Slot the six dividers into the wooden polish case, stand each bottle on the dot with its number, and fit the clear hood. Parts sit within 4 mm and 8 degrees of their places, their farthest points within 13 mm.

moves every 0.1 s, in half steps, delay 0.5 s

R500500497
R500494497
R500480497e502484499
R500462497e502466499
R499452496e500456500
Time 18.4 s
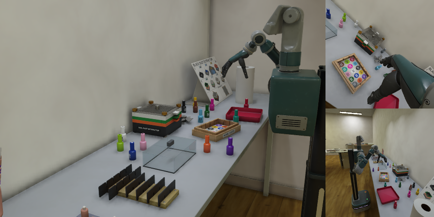C515 R595573671500600500406500534096t515488623i521606624m504606625r487607622l472604602e675582660

R499452496e498458501
R499456498e500462500
R499458498e502462499
R500462497e505464496
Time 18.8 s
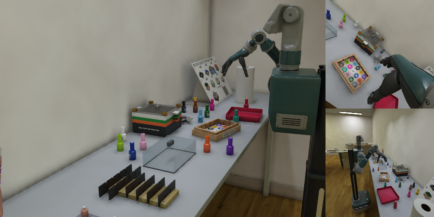C515 R595568671500600500406500534096t515488623i521606624m504606625r487607622l472604602e675578660

R500474497e510470493
hold
hold
hold
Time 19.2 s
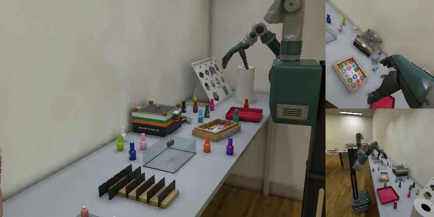C515 R595559671500600500406500534096t515488623i521606624m504606625r487607622l472604602e674569661

hold
hold
R499498496 B500502500
B498511500
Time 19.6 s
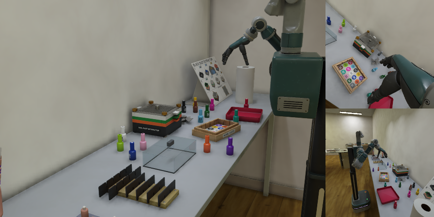C515 R595556671500600500406500534096t515488623i521606624m504606625r487607622l472604602e675565660

B495525499
B492540499
B490552499
B488559499
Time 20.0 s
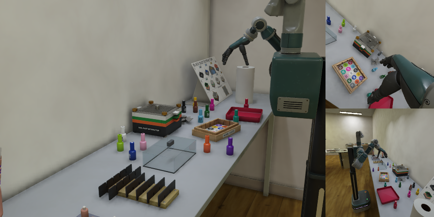C515 R595556671500600500406500534096t515488623i521606624m504606625r487607622l472604602e675565660

B488560499
B488557499
B490550499
B492540499
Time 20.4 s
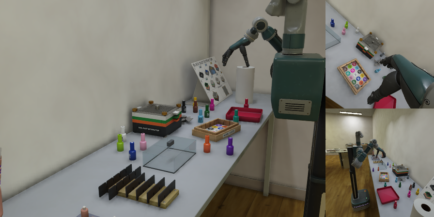C515 R593556660500600500406500535096t515488623i521606624m504606625r487607622l472604602e674564651

B495527499
B498513500
hold
hold
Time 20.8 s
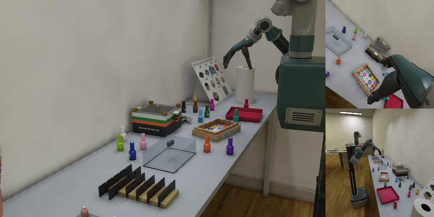C515 R590556631500600500406500535096t515488623i521606624m504606625r487607622l472604602e670565620

hold
hold
hold
hold
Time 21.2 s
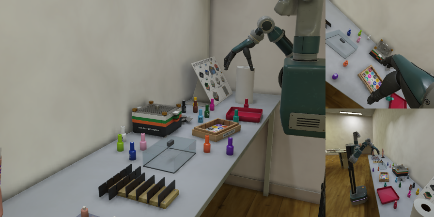C515 R589556624500600500406500535096t515488623i521606624m504606625r487607622l472604602e669565612

hold
hold
hold
hold
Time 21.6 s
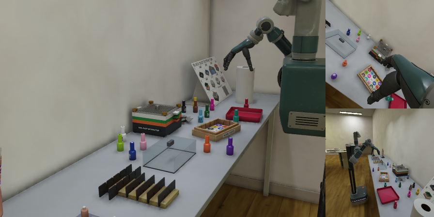C515 R589556624500600500406500535096t515488623i521606624m504606625r487607622l472604602e668564613

hold
Ri498500500m500487500r500495501
Ri496500500m500461491r500472499l501485506
Ri495500500m501443468r501440477l505454502
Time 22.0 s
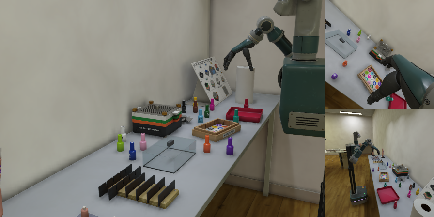C515 R589556624500600500406500535096t515488623i521606624m504606625r487607622l472604602e668565613

Rm502453453r502441452l507437478
Ri498500500m502476459r505465447l506452454
Rr503492467l504480457
Rr500499491
Rr500500498l501500496
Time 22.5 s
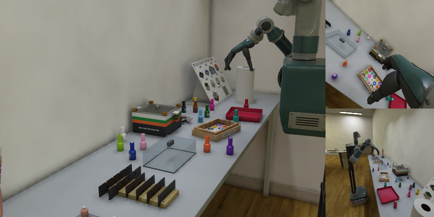C515 R589556624500600500406500535089t515488623i518605624m504579621r487588622l472596606e669565613

Rr499500498l501501497
R499500498
R497500500l500500499
R494502499l500500499
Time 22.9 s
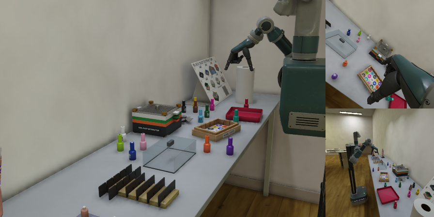C515 R589556624500600500406500535072t515488623i516605624m506543575r491540568l478538564e668565613

R491504502501500502500e496510501
R490506503501502502500e496512501
R486508505501502502500e496512501
R484508505504502502500e490510503
R480508507e486514505
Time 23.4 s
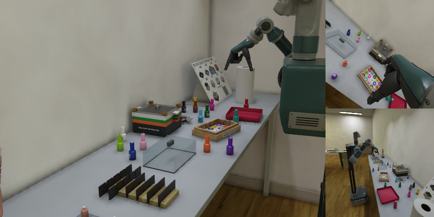C515 R588556625500600500406500535072t515488623i516605624m506543574r490540566l479539560e668564613

R479510509502500503500e490514503
R476512511502502503500e488514504
R474512509504502502500e482516506
R470512507507500502500e478516507
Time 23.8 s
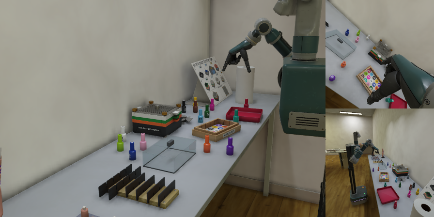C515 R585558626499600501407498536072t515488623i516605624m506543574r490540566l479539559e666566614

R467512510507500502500e482514506
R464512510507502502500e480514507
R464512510508502504500e479516506
R462512509508500504500e475518507
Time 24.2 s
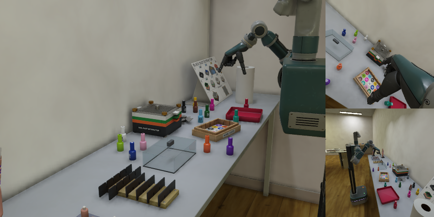C515 R580560629497600503407496537072t515488623i516605624m506543574r490540566l479539559e663569615

R460512508508500504500e475518507
R459510506506500505500e472520506
R461508505505498504500e468518507
R460506503505498504500e463518508
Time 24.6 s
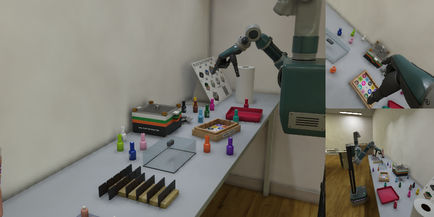C515 R573563631496600507407493537072t515488623i516605624m506543574r490540566l479539559e659570616

R456504501507498502500e463516508
R453504498508498504500e460514508
R452502496508496504500e459514506
R451500495507496502500e458514507
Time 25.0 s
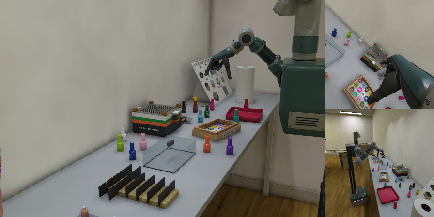C515 R564566634492599512407488536072t515488623i516605624m506543574r490540566l479539559e652573619

R450494493508494504500e455508507
R449492489510494503500e453504508
R447488487510494503500e450500508
R447484483510494503500e449498506
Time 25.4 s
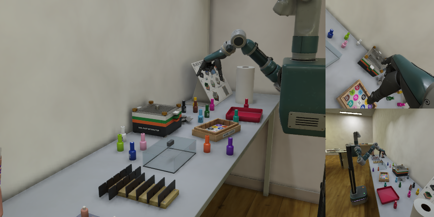C515 R553567634490598517407485533072t515488623i516605624m506543574r490540566l479539559e643575621

R447482480507494502500
R445482474504492502500
R440486468498492501500e440492503
R429490456493492500500e433490501
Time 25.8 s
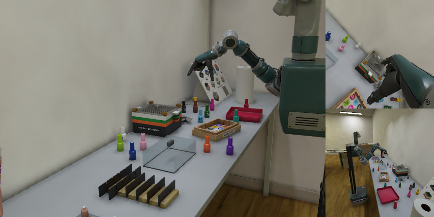C515 R542565633488597523406482528072t515488623i516605624m506543574r490540566l479539559e633575623

R417496440483494501500e418492495
R398506417472496499500e398494485
R383514390465498494500e382492474
R382518372466502491500e379486464
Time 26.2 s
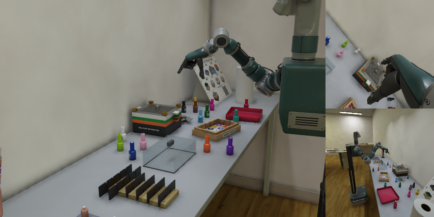C515 R531562629486596525405480523072t515488623i516605624m506543574r490540566l479539559e624574624

R391516361469504489500e382482454
R405514359473506488500e391474450
R418510359477508487500e400470445
R427504362485508487500e405462439
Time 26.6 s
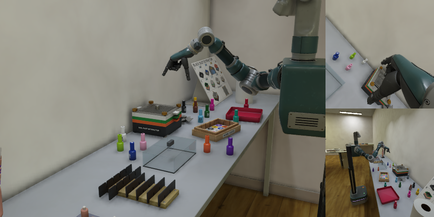C515 R512562615487599510404485522072t515488623i516605624m506543574r490540566l479539559e605572622

R437500365490510487500e412456434
R449498370497512490500e425454434
R458498379501512492500e432456431
R466496390504512492500e439450431
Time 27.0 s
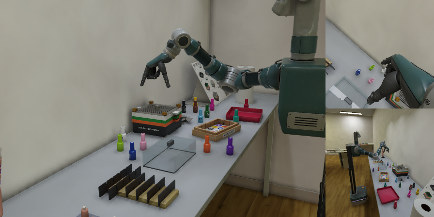C515 R487566581498599487404501527072t515488623i516605624m506543574r490540566l479539559e574566610

R471496399506514495500e450450435
R478494409509514498500
R482492418510514500500e467458437
R487494427510514500500e473458442
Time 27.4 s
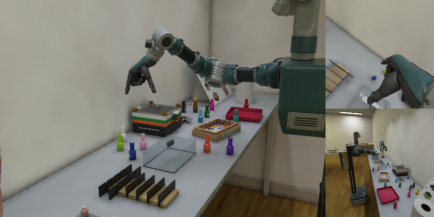C515 R477566557505598483406510534072t515488623i516605624m506543574r490540566l479539559e560558599

R488492439510514503500e479460446
R490492444511512504500e480468447
R494494452509510506500e485474454
R495492461508510504500e490474460
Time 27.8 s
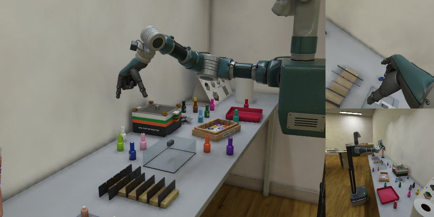C515 R470566534507599488411511545072t515488623i516605624m506543574r490540566l479539559e548546581

R497496470508508504500e492482466
R498494474505506504500e494486472
R498496481504506505500e497486480
R500496487502504503500e499490486
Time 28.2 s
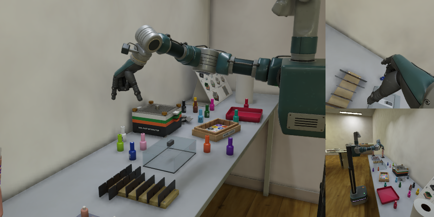C515 R468564523503600495416505553072t515488623i516605624m506543574r490540566l479539559e543538571

Re498496491
hold
hold
hold
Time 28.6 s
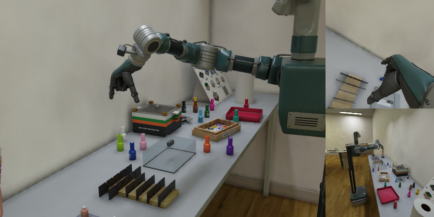C515 R466563518500600499419501558072t515488623i516605624m506543574r490540566l479539559e542534565

hold
R503498498
R505498496
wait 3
R503518498t500505501i500496501
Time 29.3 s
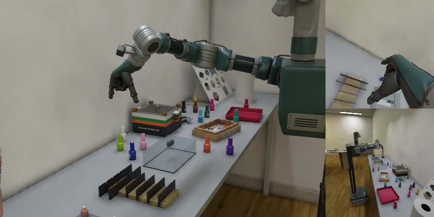C515 R466563518500600500419500558072t515488623i516605624m506543574r490540566l479539559e542534564

R503538498t500510501i500490501
R502566499501500502500t500511501i500489501
R502586499502500503500t500513500i500487500
R502602499505502504500t500512500i500487500
R503606498504502505500t500513500i500487500
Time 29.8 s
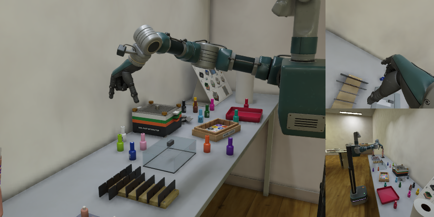C515 R467563517500600500419500558071t515488623i516605624m506543574r490540566l479539559e542535564

R505610496504500505500t500514500i500487500
R504610499504500505500t500512500i500488500e501554502
R504608499504500505500t500510500i500488500e502546499
R503606498504500505500t500509500i500494500
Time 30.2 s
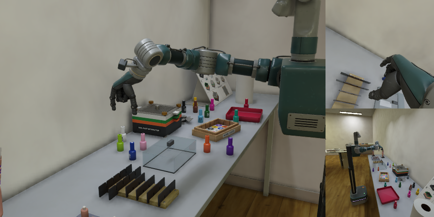C515 R467578517498600501419498558050t515502624i516590625m506543574r490540566l479539559e542544566

R502602499t500508500i500496500
R502590499501500502500t500502500i499497500
R503568498501500502500i499499500
R503544498t500507498i500492498m500500499r500501499
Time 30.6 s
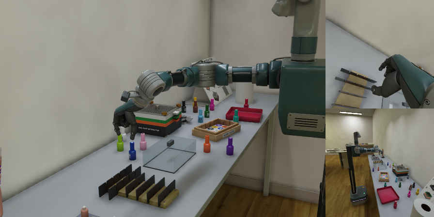C515 R467602517495600504419494559026t515518624i516574625m506543574r490540566l479539559e542556567

R502522499t500502500i500498500m500501500r500501500
Rt500507499i501494499m500501499r500500499
Rt501513496i502487496m500500497r500500497l500501498
Rt500499501i500502501m500500501r500500501l500500501
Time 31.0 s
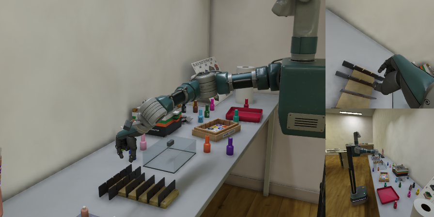C515 R467622517494600505419492559016t515525624i515569625m506543574r490540566l479539559e543567566

Rr500500501l500500501
R498504491
R495512484501498502500
R497520482e501520482
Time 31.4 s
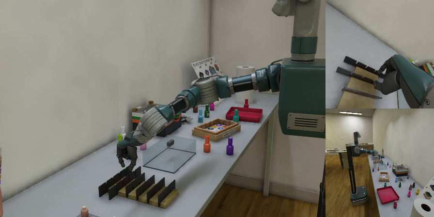C515 R467627517493600505419491559011t515528624i515565625m506544574r490540566l479539559e543568565

R500520490500498500500e504524489
R502512496e504516495
Re502510496
hold
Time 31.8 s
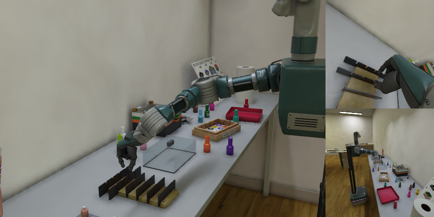C515 R466627517493600505419491559012t515528625i516566626m506544575r490540566l478539560e543569564

R502500499
R502502499t500505500i500496500
R502512499t500507500i500494500
R502520499t500507500i500494500
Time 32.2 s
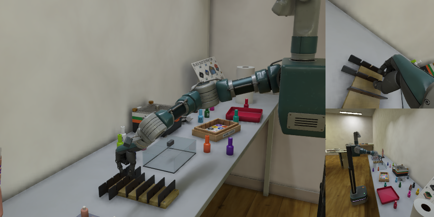C515 R466631515493600505419491557013t515527625i516567626m506544575r490540566l478539560e544573562

R502526499t500506500i501493500
R502526499t500506500i501493500
R502522499t500506500i501493500e508526494
R503516500t500506499i501493499e506524495
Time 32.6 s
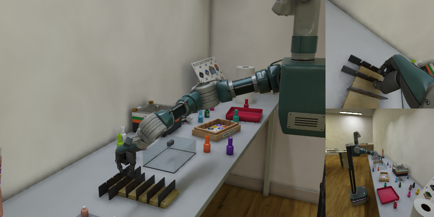C515 R466631515493600505419491557010t515529625i516565626m506544575r490540566l478539560e544573562

Re505516496
Rt500508497i501492497m500500498r500500499l501500499
Rt501512495i502487495m500500497r500500497l501500497
Rt501514495i502486495m500500497
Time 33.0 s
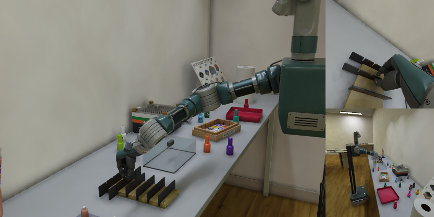C515 R466636515493600505419491557000t515536625i516558626m506544575r490540566l478539560e544576561

Rm500500497r500500497
R502498499m500500497r500500497l501501497
R502482499m500500497
R503462500m500500497r500500497
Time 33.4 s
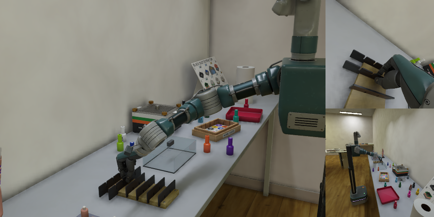C515 R466638515493600505419491557000t515540625i517554626m506544574r490540566l478539559e545579561

R508436507t502513495m500500497r500501497l500500498
R516420521e498464537
R529422541m500500497r500501497l500500498e507464558
R543436560500502500500e515460576
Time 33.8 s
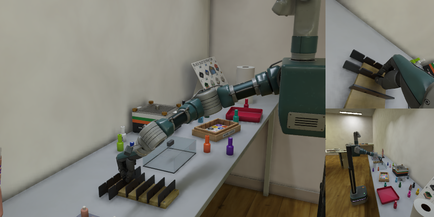C515 R466638515493600505419491558000t515540624i517553626m507544570r490540562l479539556e545579561

R554454574500504500500e528464589
R559466583500504500500m500501498r500501499l500501499
R562480588502504499500
R564486587500504497500
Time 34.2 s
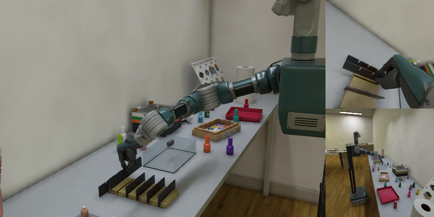C515 R468624518493600505419491558000t515540624i517553626m507544566r490541559l479540553e546572569

R564488587499504498500r499501499l500501499e562492581
R564488587500506500500e567488577
R564492587502506499500e570488572
R563496585502506499500e578494569
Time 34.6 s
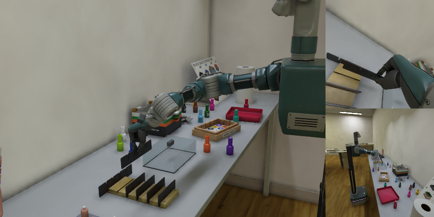C515 R479615535492600505420491559000t515540624i517553626m507544564r490541557l479541552e554567588

R561496587502506499500e583490565
R562498588500506500500e589496558
R564498587500506500500e596500553
R564498587502506499500e599496547
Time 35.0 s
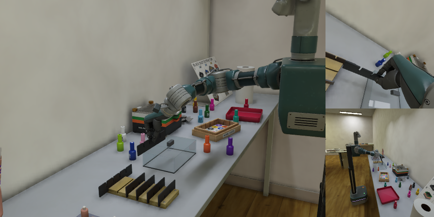C515 R491613552492600505422491562000t515540624i517553626m507545563r490542556l478542551e564566601

R562498588502506499500e599484540
R562498588500506500500
R563498585500506500500
R564498587500506500500
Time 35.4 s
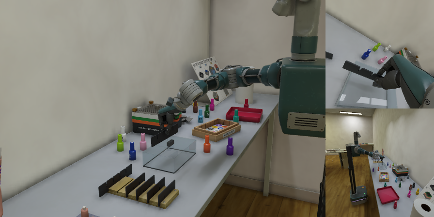C515 R505612573493600505425491566000t515540624i517553626m507545563r490542556l478542551e587564618

R564498587500506500500
R564498587500508500500
R563498585502508499500
R562496588502506499500
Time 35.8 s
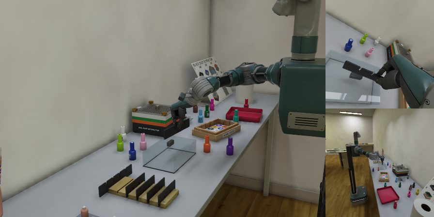C515 R519612593493600506428491569000t515540624i517553626m507545563r490542556l478542551e609561625

R562496588500504500500
R564498587500506500500
R564498587500506500500
R564496587500504500500
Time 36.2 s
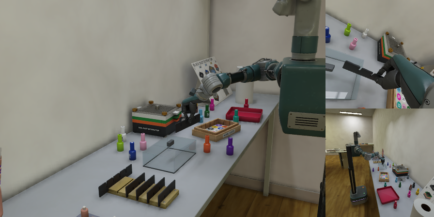C515 R530612610494600506431491572000t515540624i517553626m507545563r490542556l478542551e625558627

R562496588501504502500
R562498588501506502500
R563502585e544488482
R559510581500504500500e533496484
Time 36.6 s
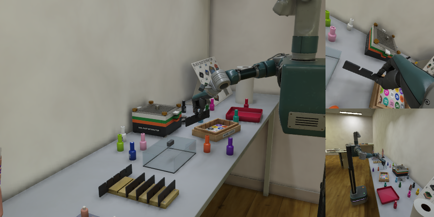C515 R543612629494600506434492575000t515540624i517553626m507545563r490542556l478542551e644552625

R547526562
R533542543502502499500
R520544523
R509538508t503513496r500501500
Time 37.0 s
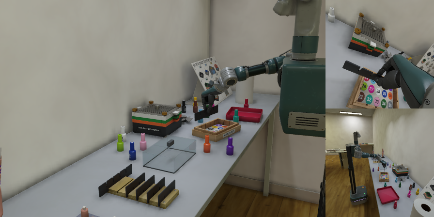C515 R556612648494600506437491577000t515540624i517553626m507545563r490542556l478542551e657546620

R504522502
R502506499
hold
hold
